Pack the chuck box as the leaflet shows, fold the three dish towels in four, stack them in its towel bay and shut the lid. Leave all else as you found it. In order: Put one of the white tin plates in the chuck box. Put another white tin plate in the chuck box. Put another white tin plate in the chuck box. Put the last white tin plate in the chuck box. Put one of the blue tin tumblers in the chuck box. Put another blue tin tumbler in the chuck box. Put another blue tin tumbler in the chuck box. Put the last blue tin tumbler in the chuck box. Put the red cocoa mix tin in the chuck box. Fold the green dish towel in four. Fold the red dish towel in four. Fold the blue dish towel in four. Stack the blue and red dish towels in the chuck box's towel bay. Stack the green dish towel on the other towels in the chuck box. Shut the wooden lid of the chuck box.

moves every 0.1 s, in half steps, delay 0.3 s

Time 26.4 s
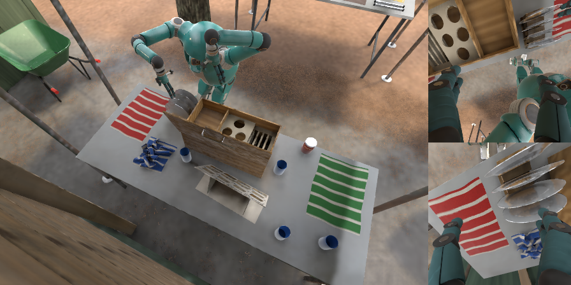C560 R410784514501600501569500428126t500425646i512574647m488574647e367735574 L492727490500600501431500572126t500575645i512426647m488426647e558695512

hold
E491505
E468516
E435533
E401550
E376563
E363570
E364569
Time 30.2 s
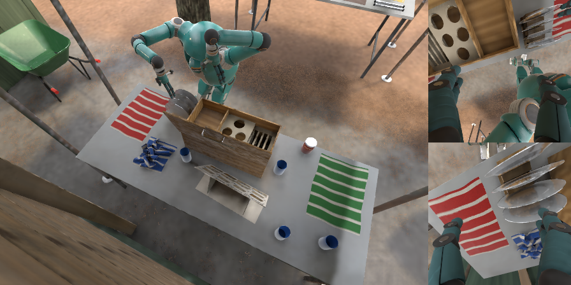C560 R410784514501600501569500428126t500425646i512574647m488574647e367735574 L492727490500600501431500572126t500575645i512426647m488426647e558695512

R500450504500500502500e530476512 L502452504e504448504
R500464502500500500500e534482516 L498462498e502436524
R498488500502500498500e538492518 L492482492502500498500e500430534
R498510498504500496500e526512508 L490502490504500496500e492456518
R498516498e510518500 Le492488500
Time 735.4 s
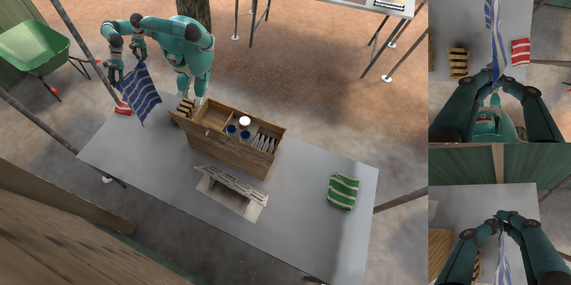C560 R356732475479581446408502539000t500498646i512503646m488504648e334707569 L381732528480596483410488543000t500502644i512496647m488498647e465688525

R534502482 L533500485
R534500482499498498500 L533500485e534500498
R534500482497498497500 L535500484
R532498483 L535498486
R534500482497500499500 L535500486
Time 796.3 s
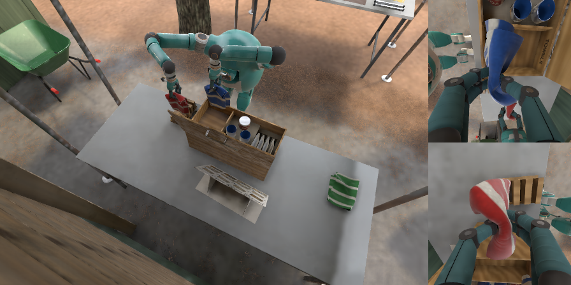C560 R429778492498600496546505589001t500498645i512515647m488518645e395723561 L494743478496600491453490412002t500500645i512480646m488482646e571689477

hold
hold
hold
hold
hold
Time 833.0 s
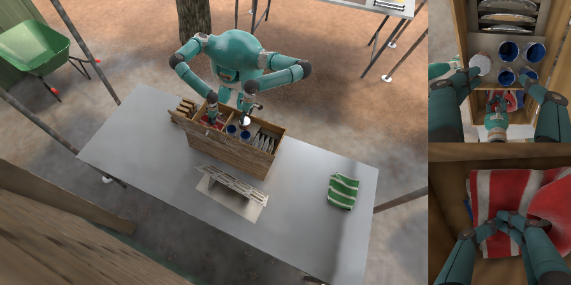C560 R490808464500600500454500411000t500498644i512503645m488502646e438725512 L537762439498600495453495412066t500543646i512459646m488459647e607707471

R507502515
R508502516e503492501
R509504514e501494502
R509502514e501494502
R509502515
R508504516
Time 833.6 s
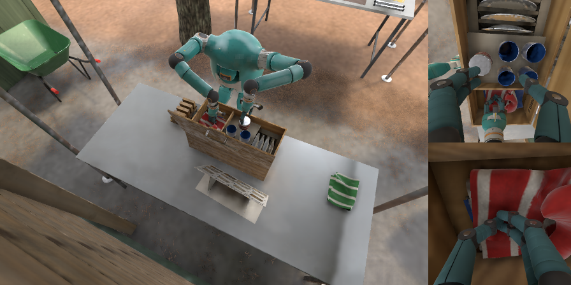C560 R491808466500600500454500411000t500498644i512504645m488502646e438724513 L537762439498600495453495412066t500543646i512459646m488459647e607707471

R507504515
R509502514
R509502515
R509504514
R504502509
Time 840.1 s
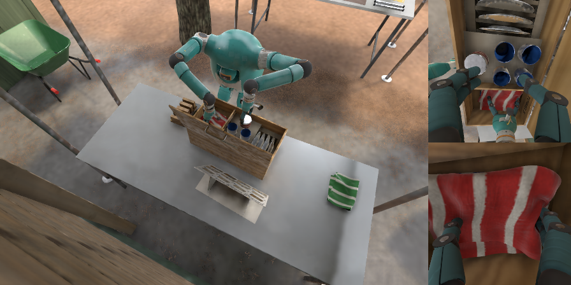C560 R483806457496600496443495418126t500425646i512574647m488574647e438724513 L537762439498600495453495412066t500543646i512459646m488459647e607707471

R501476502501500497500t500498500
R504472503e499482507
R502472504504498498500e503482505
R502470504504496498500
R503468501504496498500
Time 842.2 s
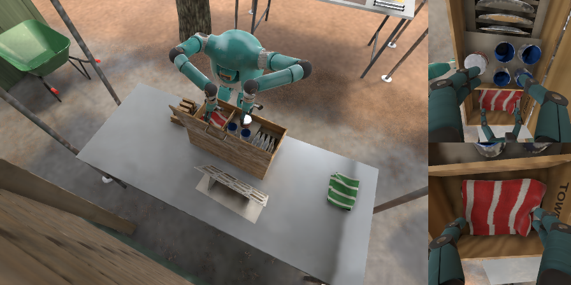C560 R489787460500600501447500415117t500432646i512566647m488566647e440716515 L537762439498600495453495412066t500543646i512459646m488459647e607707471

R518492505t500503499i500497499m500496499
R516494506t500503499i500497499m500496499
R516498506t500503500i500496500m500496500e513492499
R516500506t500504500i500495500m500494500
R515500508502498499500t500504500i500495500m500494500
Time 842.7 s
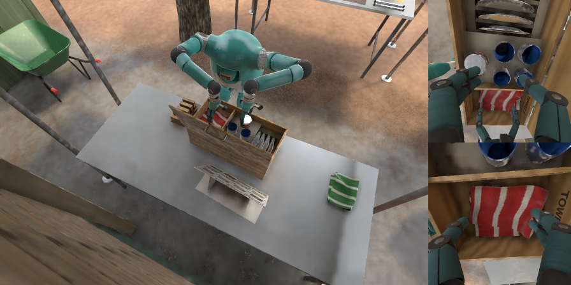C560 R494785461500600500448500415107t500436646i512561647m488560647e443715514 L537762439498600495453495412066t500543646i512459646m488459647e607707471

R513502509t500504500i500495500m500495500
R512502508502500499500t500503500i500495500m500494500
R512500508t500503500i500495500m500494500
R513500509502500499500t500504500i500495500m500494500
R513502509t500504500i500495500m500494500
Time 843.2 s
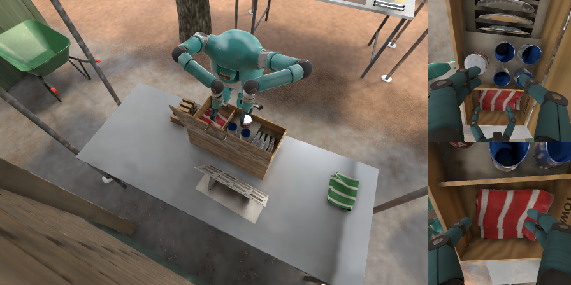C560 R498785463501600501448501414094t500442646i512554647m488552646e445713514 L537762439498600495453495412066t500543646i512459646m488459647e607707471

R513502509502500499500t500505500i500495500m500494500
R513502509t500505500i500495500m500495500
R512502508502500499500t500505500i500495500m500495500
R514502507t500504500i500495500m500495500
R512502508502500499500t500504500i500495500m500495500
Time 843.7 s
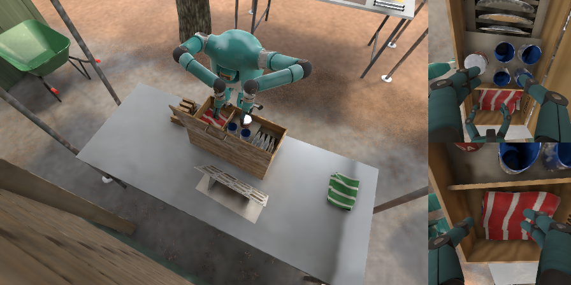C560 R501785465501600503448503415082t500447646i512547646m488544646e446713514 L537762439498600495453495412066t500543646i512459646m488459647e607707471

R512504508502500499500t500504500i500495500m500495500
R511506508504500498500t500504500i500495500m500495500
R510508507t500504500i500495500m500495500
R506510504501500497500t500505500i500495500m500495500
R504514503501500497500t500505500i500495500m500495500
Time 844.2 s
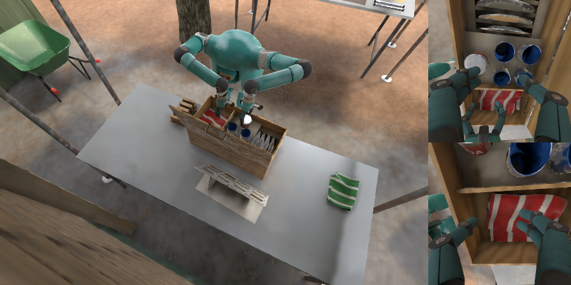C560 R505786468502600504448504415068t500453645i512540646m488537646e448714513 L537762439498600495453495412066t500543646i512459646m488459647e607707471

R501514502502500499500t500505500i500495500m500495500
R500514500t500505500i500495500m500495500
R500514500502500499500t500505500i500495500m500495500
R500514500504500498500t500505500i500495500m500495500e503506496
R500512500t500505500i500495500m500495500e502502499
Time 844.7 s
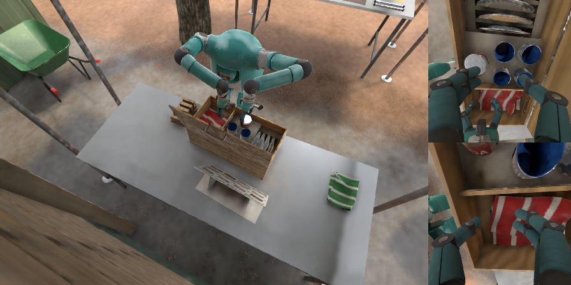C560 R506789469503600506448507415055t500460646i512534647m488530646e448716512 L537762439498600495453495412066t500543646i512459646m488459647e607707471

R500506500t500505500i500495500m500495500
Rt500505500i500495500m500495500
R500500500t500505500i500495500m500495500
Rt500505500i500495500m500495500
Rt500505500i500495500m500495500
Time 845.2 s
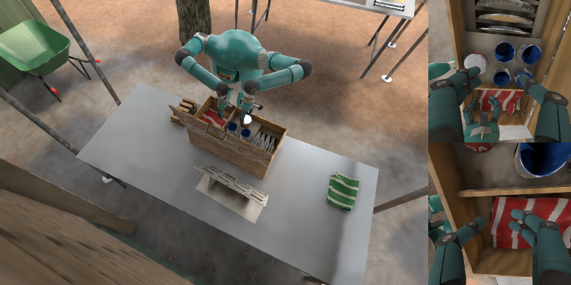C560 R507792469504600508448509415041t500467646i512527647m488523646e448717511 L537762439498600495453495412066t500543646i512459646m488459647e607707471

Rt500505500i500495500m500495500
Rt500505500i500495500m500495500
Rt500505500i500495500m500495500
Rt500505500i500495500m500495500
Rt500505500i500495500m500495500
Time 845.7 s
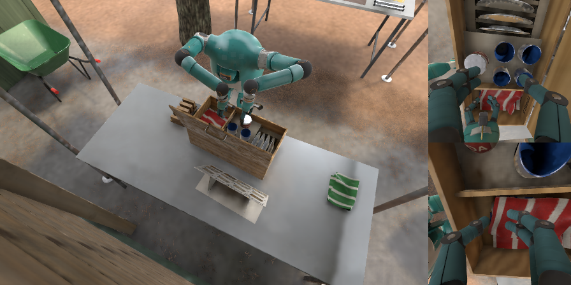C560 R507792469504600508448509415027t500474646i512520647m488516646e448717511 L537762439498600495453495412066t500543646i512459646m488459647e607707471

Rt500505500i500495500m500495500
Rt500505500i500495500m500495500
Rt500505500i500495500m500495500
Rt500505500i500495500m500496500
Rt500505500i500495500
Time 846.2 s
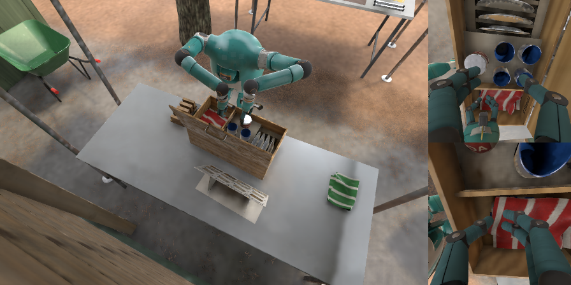C560 R507792469504600508448509415012t500482646i512513647m488509647e448717511 L537762439498600495453495412066t500543646i512459646m488459647e607707471

Rt500505500i500495500
R502504499t500505500
R503510496t500505500
R503514496t500502499i500498499m500498499
R503514496t500506497i500495498m500495498
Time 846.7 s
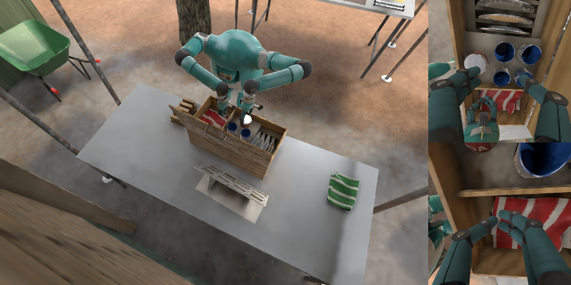C560 R507792469504600508448509415000t500489646i512506647m488504647e448717511 L537762439498600495453495412066t500543646i512459646m488459647e607707471

R503516496t500511494i500491496m500491496
R503516496t500515492i500488494m500488494
R502516499t500508496i500494497m500494497
R500516500t500501500i500499500m500499500
R498516501t500499500i500501500m500500501
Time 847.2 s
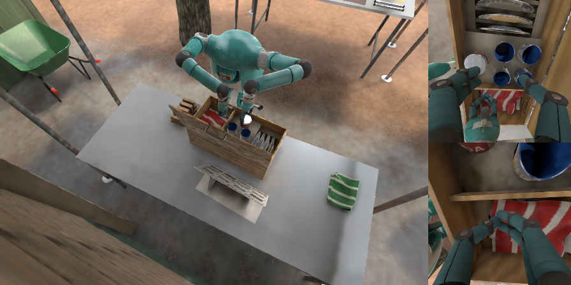C560 R507795468504600508448509415000t500494644i512502646m488502646e449719510 L537762439498600495453495412066t500543646i512459646m488459647e607707471

R495516503i500499500m500499500
R492516506i500499499m500499499
R491514509m500499499
R491512509t500502500
R491514509
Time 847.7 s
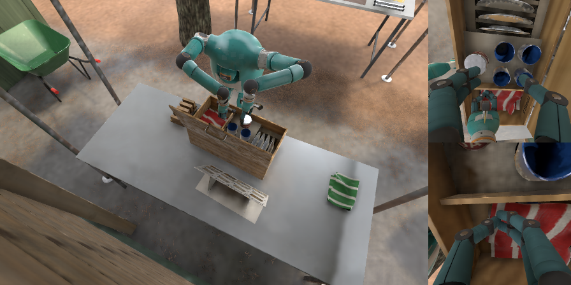C560 R507799468504600508448509415000t500493644i512502646m488502646e449722510 L537762439498600495453495412066t500543646i512459646m488459647e607707471

R491514509i500499500
R491512509
R489508510
R488506512e490490507
R488504512e490490507
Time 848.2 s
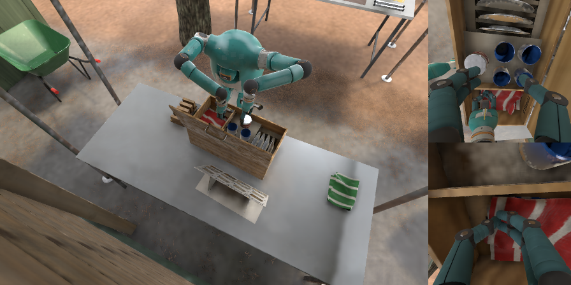C560 R505803470504600508448509415000t500494645i512503646m488502646e446723510 L537762439498600495453495412066t500543646i512459646m488459647e607707471

R488500512
R486502513
R486502513
R486500513
R488500512t500503498i500496498m500496498
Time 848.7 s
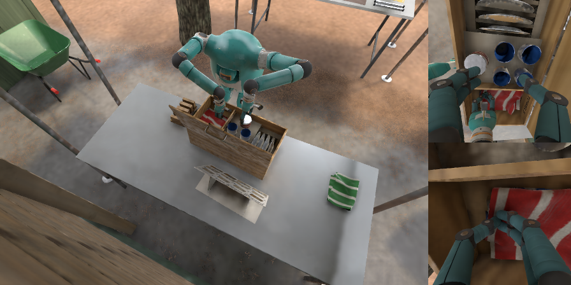C560 R501805474504600508448509415000t500494645i512503646m488503646e443721512 L537762439498600495453495412066t500543646i512459646m488459647e607707471

R488502512t500509495i500492496m500491496
R485502511t500514492i500488494m500488494
R489500510t500513493m500489495
Rt500512494
hold
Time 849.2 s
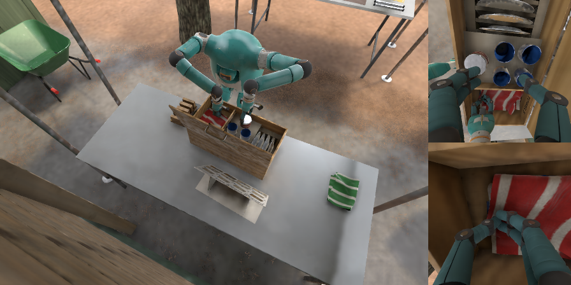C560 R498805477504600508448509415000t500495644i512502646m488502646e439721514 L537762439498600495453495412066t500543646i512459646m488459647e607707471

hold
R501504497
R503508496t500506497i500496498m500496498
R501508497t500500501i500499500m500499500
R499508498t500505498i500496498m500496498
R495506503t500511495i500491496m500491496
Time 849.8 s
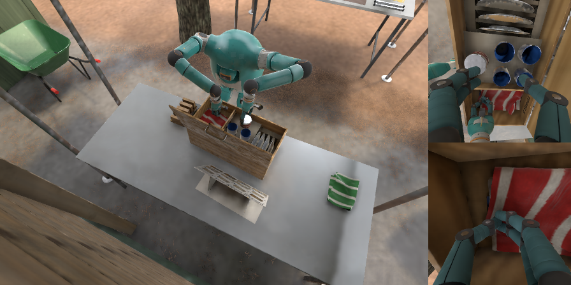C560 R497805478504600508448509415000t500496644i512500645m488500645e437720514 L537762439498600495453495412066t500543646i512459646m488459647e607707471

R492502506t500513493i500489495m500489495
R490500507m500489495
R490500507t500512493i500490495
R489502505
R489502505
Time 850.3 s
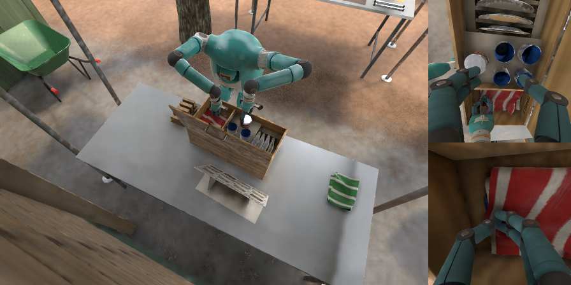C560 R496807478504600508448509415000t500496644i512500645m488500646e437721514 L537762439498600495453495412066t500543646i512459646m488459647e607707471

R488500508
R490500507
R493500503
hold
hold
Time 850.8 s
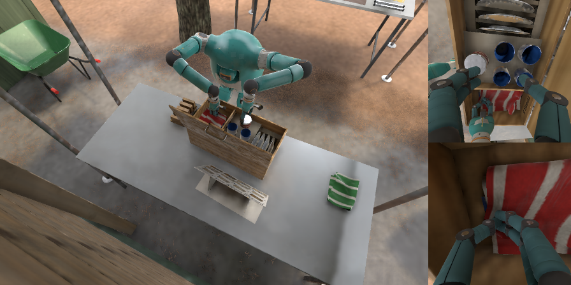C560 R493807480504600508448509415000t500496644i512500645m488500646e434721516 L537762439498600495453495412066t500543646i512459646m488459647e607707471

hold
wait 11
R500492500498500501500
R498484496
R496478495496500502500
R493478490495500503500
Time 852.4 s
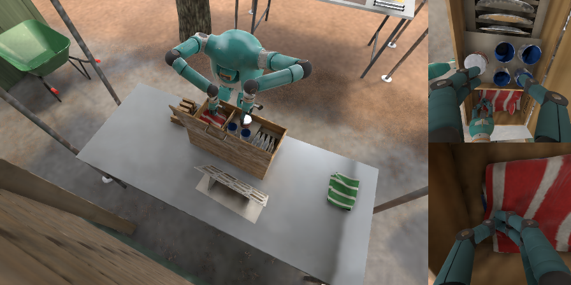C560 R492807480504600508448509415000t500496644i512500645m488500646e433721516 L537762439498600495453495412066t500543646i512459646m488459647e607707471

R485484478e501484506
R477492464496500502500e503494501
R472496458497500504500t500504498i500498498m500498498
R472498458497500504500t500499500i500502500m500502500
R471498456496500502500t500499500i500503500m500503500
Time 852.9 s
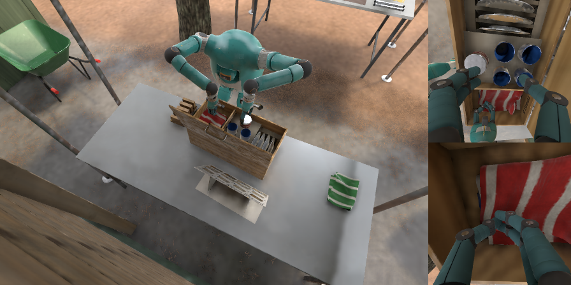C560 R490802477502600504448505415000t500496644i512500645m488500646e433718518 L537762439498600495453495412066t500543646i512459646m488459647e607707471

R470502459496500502500i500501500m500501500
R473504462496500502500
R478506466496500502500
R481510474
R484512481
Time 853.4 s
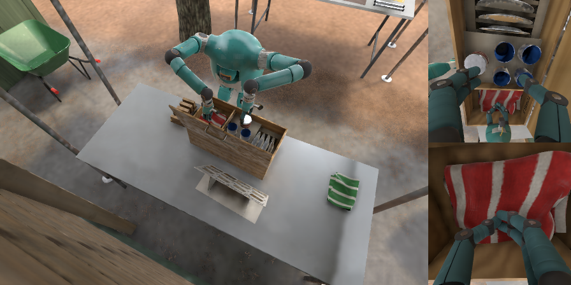C560 R482802465500600501448501414000t500495644i512503646m488503646e433720517 L537762439498600495453495412066t500543646i512459646m488459647e607707471

R485512483
R487510482
R488508484
R488504484t500502499i500496499m500496499
R489502481t500508496i500492497m500491497
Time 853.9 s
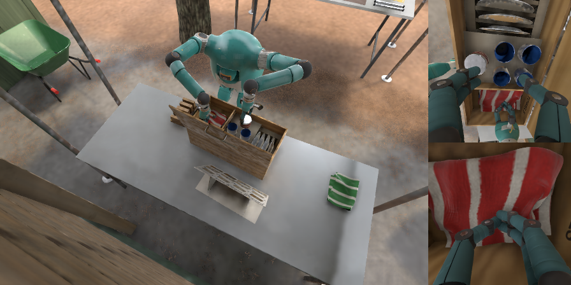C560 R477804459500600500448500414000t500495644i512503646m488503646e433724515 L537762439498600495453495412066t500543646i512459646m488459647e607707471

R489502481t500513494i500488495m500488495
R490502483m500488495e507502497
R488502484e505502497
R487502482t500512494m500490495e506506495
R488504484
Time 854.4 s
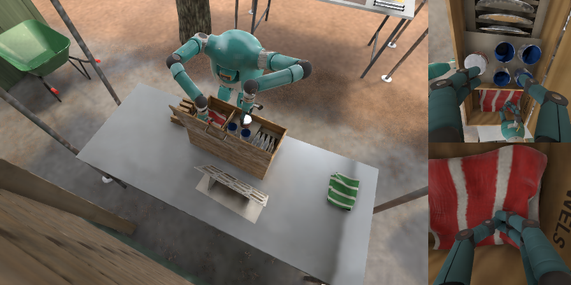C560 R474805454500600500448500414000t500496644i512500645m488500645e434727514 L537762439498600495453495412066t500543646i512459646m488459647e607707471

hold
hold
R500500500
hold
hold
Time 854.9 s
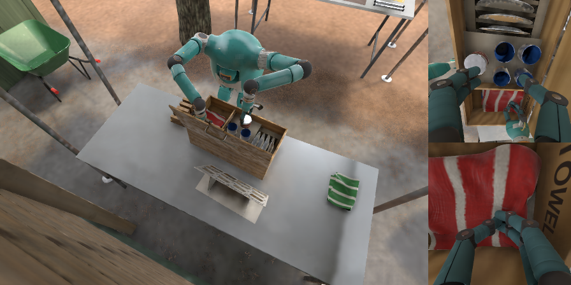C560 R472806450500600500448500414000t500496644i512500645m488499646e435728513 L537762439498600495453495412066t500543646i512459646m488459647e607707471

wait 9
R497498495
R496496491
R495498489
R495498489500498500500
R495498489
R495500489500496500500
R495502489
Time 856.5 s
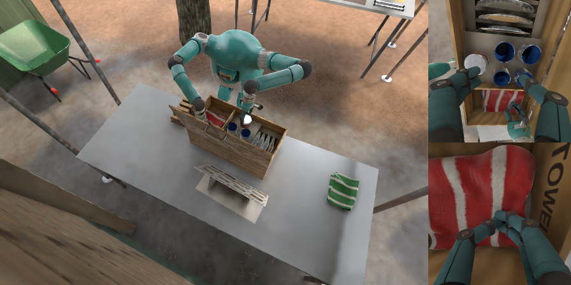C560 R471805449500600500448500414000t500496644i512500645m488499646e436728512 L537762439498600495453495412066t500543646i512459646m488459647e607707471

R492500488500496500500
R495500489
R493500485498496501500
R492500482i500491495m500491495
R491500480500496500500t500513493i500491495
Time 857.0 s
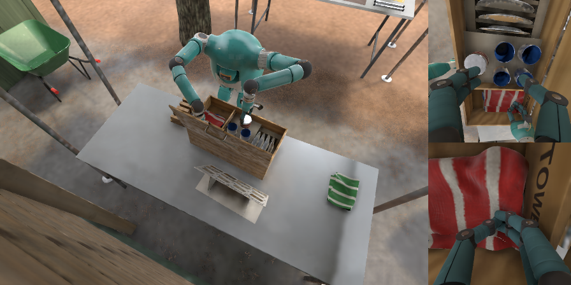C560 R470805446500600501451501413000t500496644i512499645m488499645e437730511 L537762439498600495453495412066t500543646i512459646m488459647e607707471

R491500480m500491495
R488500479502496499500
R488500479502496499500i500491495
R488500479502496499500
hold
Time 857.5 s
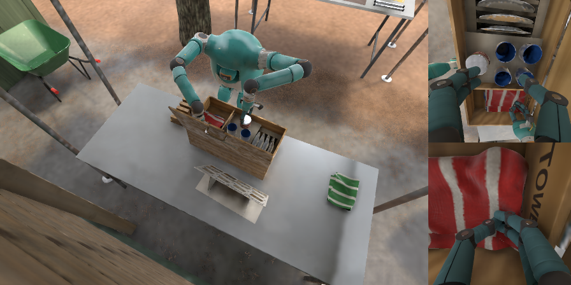C560 R469805444500600499454499411000t500495644i512498645m488498645e439731511 L537762439498600495453494412066t500543646i512459646m488459647e607707471

hold
R492500493
hold
hold
hold
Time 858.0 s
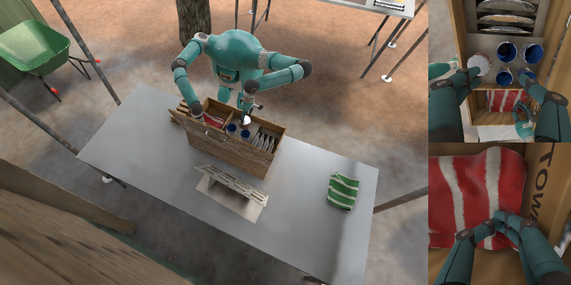C560 R468805441500600500456499410000t500495644i512498645m488498645e440733510 L537762439498600495453495412066t500543646i512459646m488459647e607707471

hold
hold
hold
hold
hold
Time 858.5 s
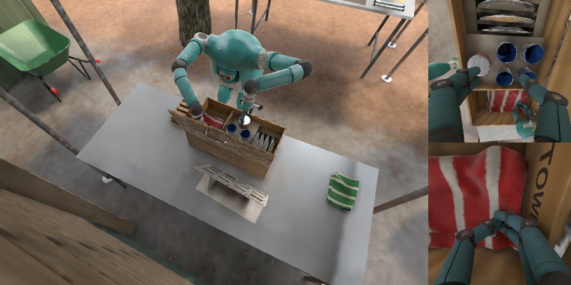C560 R468805441500600500456500410000t500495644i512499645m488498646e441733509 L537762439498600495453495412066t500543646i512459646m488459647e607707471

hold
hold
hold
hold
hold
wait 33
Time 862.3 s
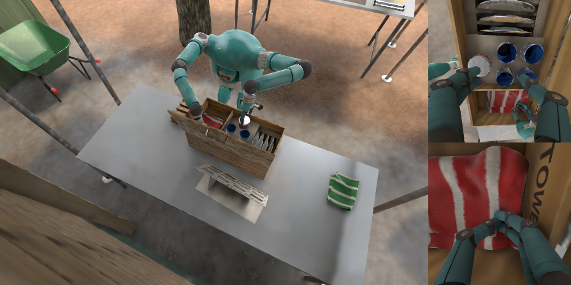C560 R467805441500600500456500410000t500495644i512499645m488499646e441733509 L537762439498600495453495412066t500543646i512459646m488459647e607707471

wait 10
R506494508500502500500
R512486516500504500500
R517482523500504500500
R521484526500504500500e492472511
R528490531
R537496536
R540502539t500503499i500500499m500501499
